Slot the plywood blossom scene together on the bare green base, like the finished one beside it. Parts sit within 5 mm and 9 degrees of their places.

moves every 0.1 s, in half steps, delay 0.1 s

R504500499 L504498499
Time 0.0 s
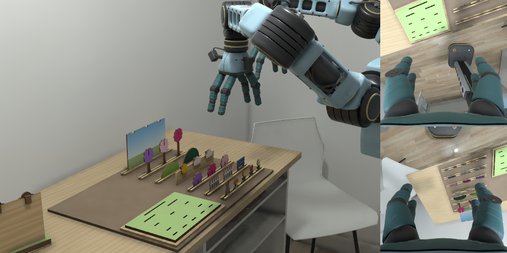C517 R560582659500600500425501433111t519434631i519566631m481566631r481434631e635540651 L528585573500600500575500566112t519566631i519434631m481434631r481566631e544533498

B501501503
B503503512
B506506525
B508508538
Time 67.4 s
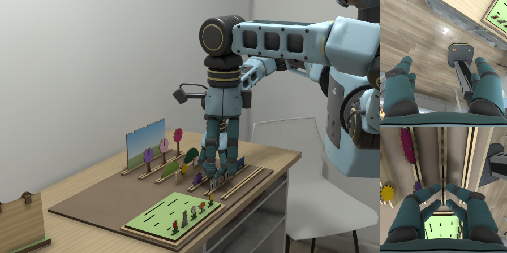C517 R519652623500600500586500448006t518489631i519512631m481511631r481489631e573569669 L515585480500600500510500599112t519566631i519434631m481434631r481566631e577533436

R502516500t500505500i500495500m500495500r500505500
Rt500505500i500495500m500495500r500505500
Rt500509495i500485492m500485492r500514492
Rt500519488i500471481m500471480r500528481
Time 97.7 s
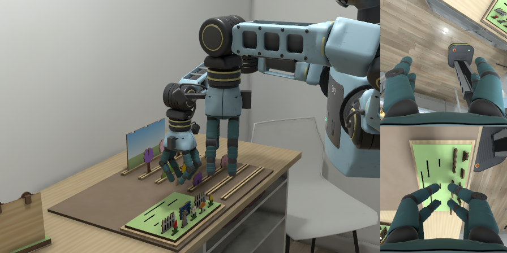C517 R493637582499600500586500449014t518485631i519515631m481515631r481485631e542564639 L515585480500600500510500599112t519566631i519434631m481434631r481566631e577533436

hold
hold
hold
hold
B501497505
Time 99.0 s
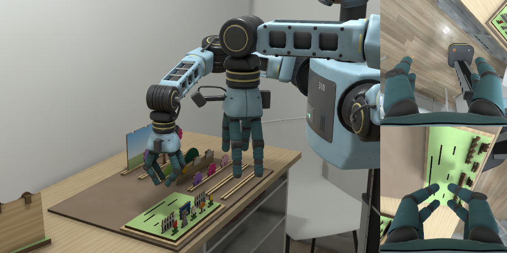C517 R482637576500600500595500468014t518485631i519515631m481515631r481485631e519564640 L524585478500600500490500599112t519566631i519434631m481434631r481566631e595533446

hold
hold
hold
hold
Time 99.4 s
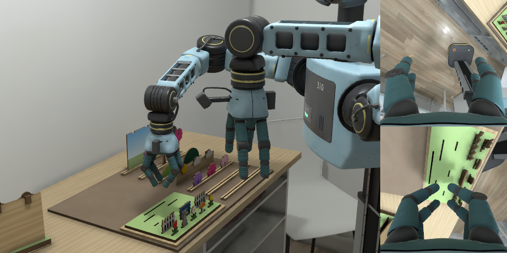C517 R482636574500600500595500470014t518485631i519515631m481515631r481485631e517564640 L525585476500600500488500599112t519566631i519434631m481434631r481566631e596533447

hold
R502492512t500496500i500504500m500504500r500496500
R504486524
R502482550500502500500
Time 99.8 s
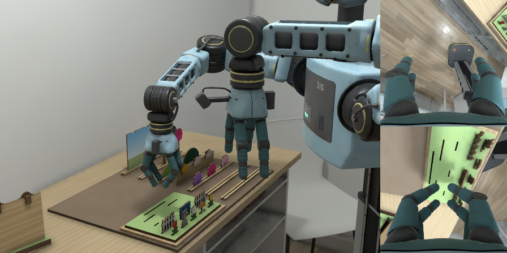C517 R481636574500600500595500470015t518484631i519516631m481516631r481484631e517564640 L525585477500600500488500599112t519566631i519434631m481434631r481566631e596533447

R503486581500504500500
R502490613500508500500
R501496635500510500500
R501500648500512500500
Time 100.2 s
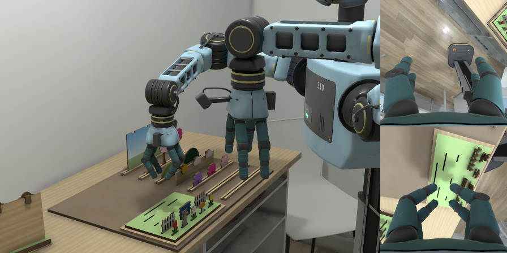C517 R482634584500600500595500468021t518481631i519519631m481519631r481481631e520563649 L525585476500600500488500599112t519566631i519434631m481434631r481566631e596533447

R502504652500514500500
R504506651502514500500
R504508651502516500500e572514582
R502512650502516500500e572512571
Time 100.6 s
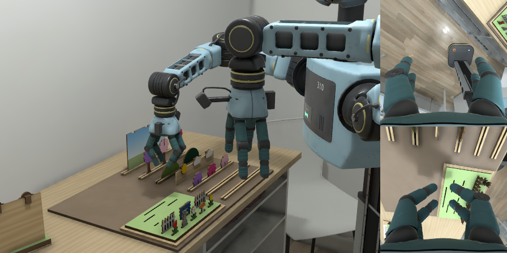C517 R482634607499600499592500462022t518481631i519519631m481519631r481481631e531565665 L525585477500600500488500599112t519566631i519434631m481434631r481566631e596533447

R502516650500516500500
R502524650500514500500
R503530645502514500500
R503548631502512500500
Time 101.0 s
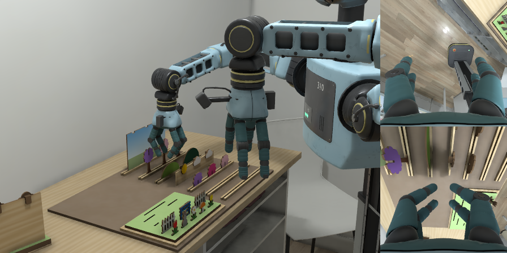C517 R482637631500600499589500454022t518481631i519519631m481519631r481481631e543567677 L525585477500600500488500599112t519566631i519434631m481434631r481566631e596533447

R502562611502510500500
R502568577
R503560544502504500500
R503540520
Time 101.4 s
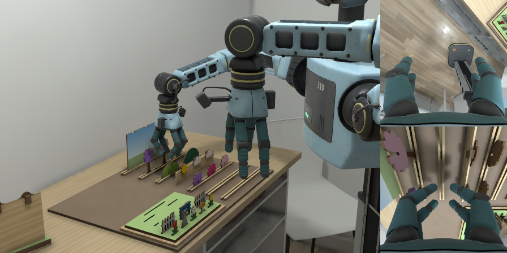C517 R483645649500600499586499449022t518481631i519519631m481519631r481481631e550571681 L525585477500600500488500599112t519566631i519434631m481434631r481566631e596533447

hold
hold
hold
hold
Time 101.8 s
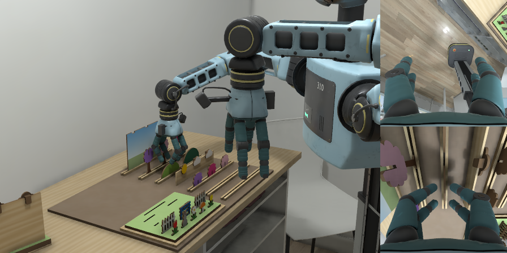C517 R483650652500600500586500448022t518481631i519519631m481519631r481481631e550572681 L525585477500600500488500599112t519566631i519434631m481434631r481566631e596533447

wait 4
R501498496
hold
hold
R504500497
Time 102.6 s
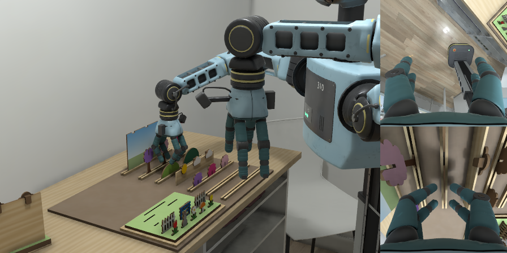C517 R483650652500600500586500448022t518481631i519519631m481519631r481481631e550572681 L525585477500600500488500599112t519566631i519434631m481434631r481566631e596533447

hold
hold
R502498500
R502502500t500505500i500496500m500496500r500505500
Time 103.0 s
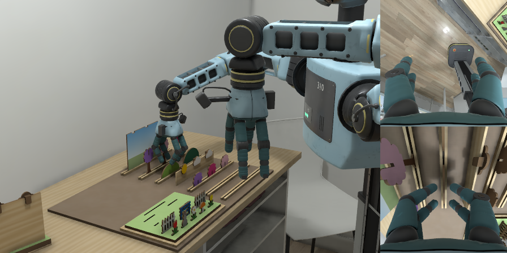C517 R483651651500600500586500448022t518481631i519519631m481519631r481481631e550572681 L525585477500600500488500599112t519566631i519434631m481434631r481566631e596533447

R504512497
R504522497t500505500i500496500
R504526499t500505500i500496500m500496500r500505500
R504524499t500505500i500496500r500505500
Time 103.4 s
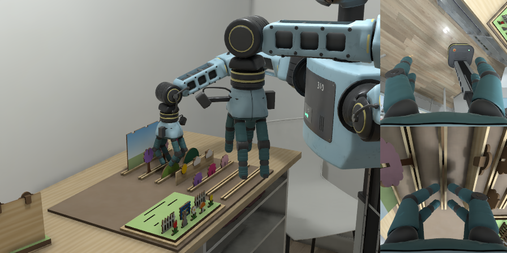C517 R483653651500600500586500448012t518486631i519515631m481515631r481485631e550573681 L525585477500600500488500599112t519566631i519434631m481434631r481566631e596533447

R502518500t500505500i500496500m500496500r500505500
R502512500t500505500i500496500m500496500r500505500
R502508500t500505500i500496500r500505500
Rt500502500i500496500m500496500r500505500
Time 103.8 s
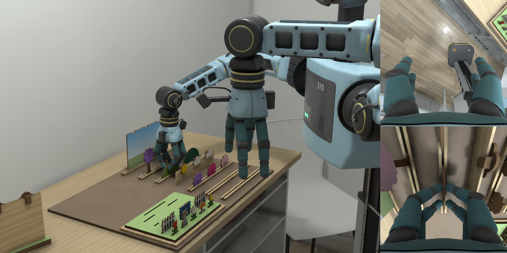C517 R483656651500600500586500448002t518492631i519511631m481511631r481491631e549573680 L525585477500600500488500599112t519566631i519434631m481434631r481566631e596533447

Rt500504498i500495498m500495498r500505498
R502500500t500514492i500479489m500480489r500519489
Rt500523485i500467477m500468478r500531477
Rt500525483i500463472m500464473r500535472
hold
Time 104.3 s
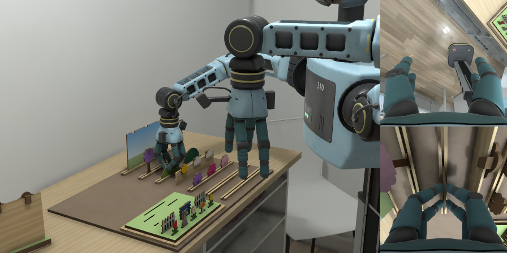C517 R483656651500600500586500448000t518495630i519509630m481509630r481495630e549573680 L525585477500600500488500599112t519566631i519434631m481434631r481566631e596533447

R504492499m500465474r500533474
R504482499
R503464495
R503446491e509486503
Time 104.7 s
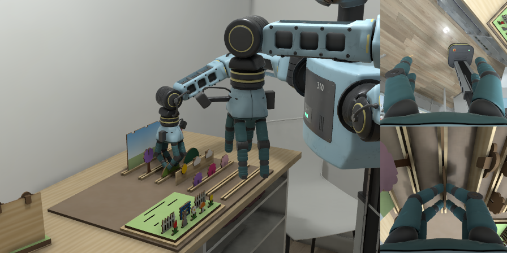C517 R483655651500600500586500448000t518495630i519508630m481508630r481495630e549573681 L525585477500600500488500599112t519566631i519434631m481434631r481566631e596533447

R503432471e502478500
R506430438
R509440403
R511456379
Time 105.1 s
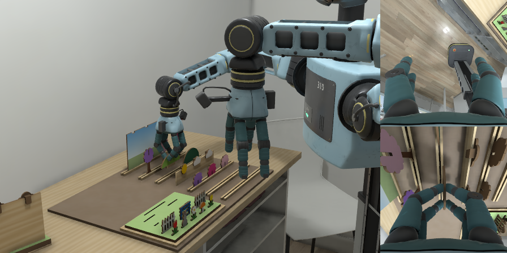C517 R484645646500600500586500448000t518495630i519508630m481508630r481495630e550571681 L525585477500600500488500599112t519566631i519434631m481434631r481566631e596532447

R513472364
R513484356
R513492356498500500500e427482439
R513496354
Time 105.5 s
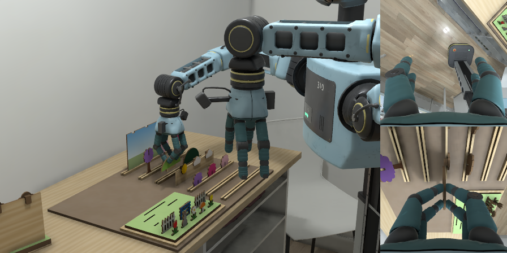C517 R485641625500600501586500448000t518495630i519508630m481508630r481495630e542568676 L525585477500600500488500599112t519566631i519434631m481434631r481566631e596532447

R514504358
R514514362
R514528382
R509544416t500523485i500464472
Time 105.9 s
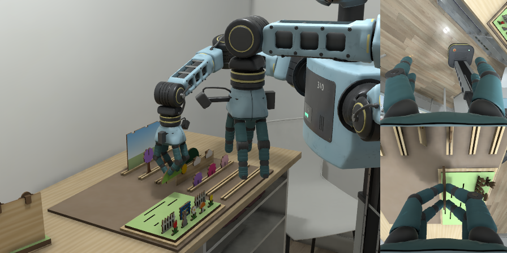C517 R486642600500600500586500448000t518495630i519508630m481508630r481495630e527566661 L525585477500600500488500599112t519566631i519434631m481434631r481566631e596532447

R506552450
R503550479
R503538493
R502522500
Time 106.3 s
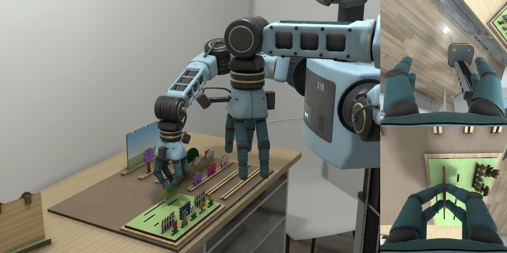C517 R486649594500600500586500448000t518495630i519508630m481508630r481495630e524569657 L525585477500600500488500599112t519566631i519434631m481434631r481566631e596533447

hold
R502502502
hold
hold
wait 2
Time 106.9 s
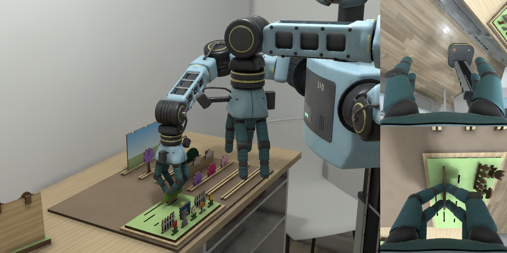C517 R487651594500600500586500448000t518495630i519508630m481508630r481495630e523570656 L525585477500600500488500599112t519566631i519434631m481434631r481566631e596533447

R503500504
hold
hold
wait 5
R501500504491500497500
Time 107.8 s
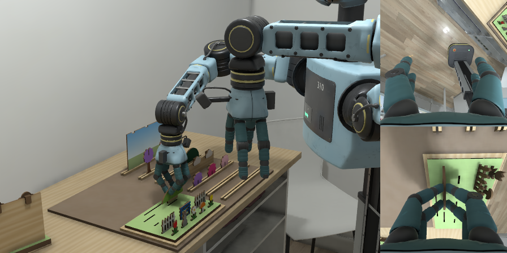C517 R487651594500600500586500448000t518495630i519508630m481508630r481495630e524570657 L525585477500600500488500599112t519566631i519434631m481434631r481566631e596533447

R499500506487500494500
R499502506487500494500
R499504504491498495500
R502506502
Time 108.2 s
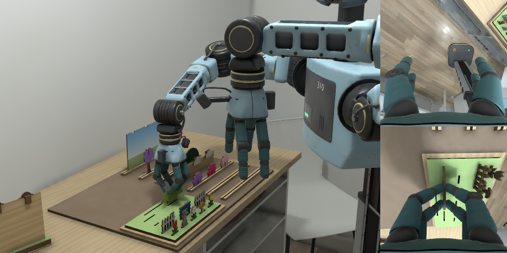C517 R486652595502600494586495449000t518495630i519508630m481508630r481495630e525571659 L525585477500600500488500599112t519566631i519434631m481434631r481566631e596533447

R502506500t500523486i500463471m500465473r500533475
R502504500
R502504500
hold
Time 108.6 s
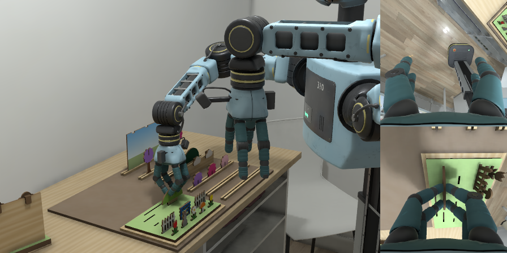C517 R486653595503600493586494449000t518495630i519508630m481508630r481495630e525572659 L525585477500600500488500599112t519566631i519434631m481434631r481566631e596533447

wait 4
R500502502
R500506500502500500500
R500510500504500497500
R500512498506500497500
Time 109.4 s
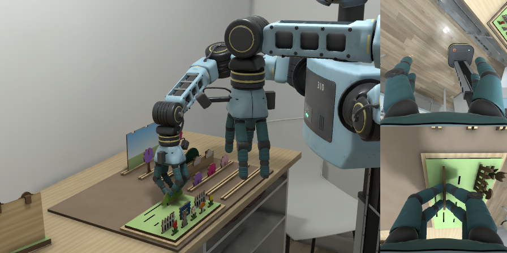C517 R486653594503600493586494449000t518495630i519508630m481508630r481495630e525572658 L525585477500600500488500599112t519566631i519434631m481434631r481566631e596533447

R500512500506500497500
R502512500
R502512500
hold
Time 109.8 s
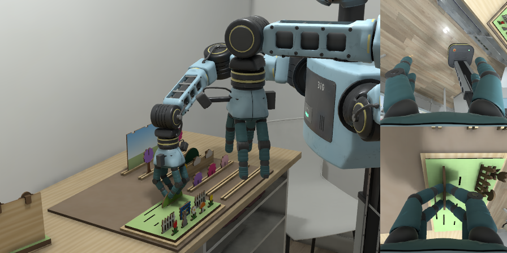C517 R486655594505600496586494449000t518495630i519508630m481508630r481495630e523573656 L525585477500600500488500599112t519566631i519434631m481434631r481566631e596532447

hold
hold
R500502502t500512494i500479488m500480489r500518490e499496496
R500500502t500501500i500501500m500501500r500501500e497494494
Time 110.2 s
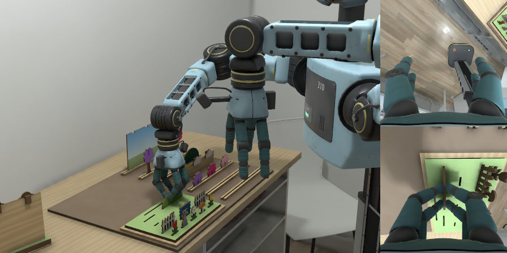C517 R486655594505600496586494449000t518495630i519508630m481508630r481495630e523573656 L525585477500600500488500599112t519566631i519434631m481434631r481566631e596532447

Rt500498500i500502500m500502500r500498500
R502500502t500496500i500503500m500504500r500496500
Rt500488500i500509500m500509500r500489500
R502496502t500488500i500510500m500511500r500488500
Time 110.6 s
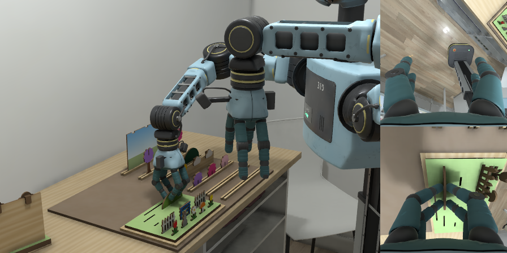C517 R486655594505600496586494449004t518491630i519512631m481512630r481491630e523572656 L525585477500600500488500599112t519566631i519434631m481434631r481566631e596533447

R502486502i500506500m500505500
R503474504t500497501m500501501r500496501
R505458515
R508450535
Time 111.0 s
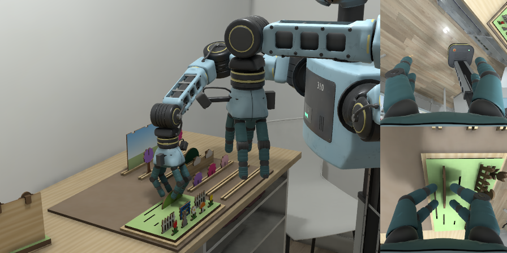C517 R486653594505600496586494449022t518481631i519519631m481519631r481481631e523571656 L525585477500600500488500599112t519566631i519434631m481434631r481566631e596533447

R511454571
R517462605
R521474630502500502500
R523482642
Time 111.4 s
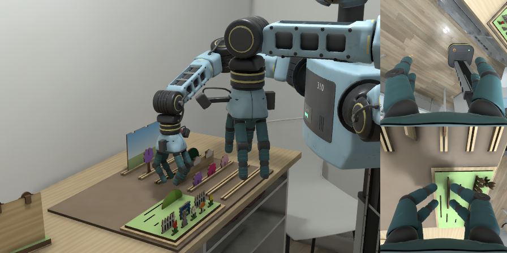C517 R488646605504600496586494449022t518481631i519519631m481519631r481481631e529569664 L525585477500600500488500599112t519566631i519434631m481434631r481566631e596533447

R524488648504500501500
R524492648504500501500
R524494648
R524496648505500503500
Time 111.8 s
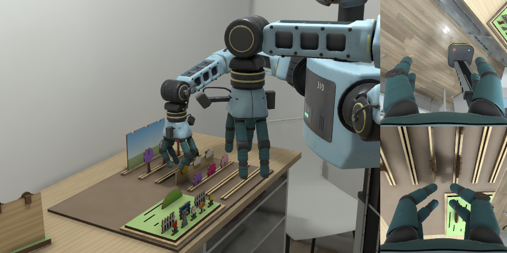C517 R491644628503600497586496449022t518481631i519519631m481519631r481481631e544570677 L525585477500600500488500599112t519566631i519434631m481434631r481566631e596533447

R524498648
R524500650505500503500
R524502650
R524504648
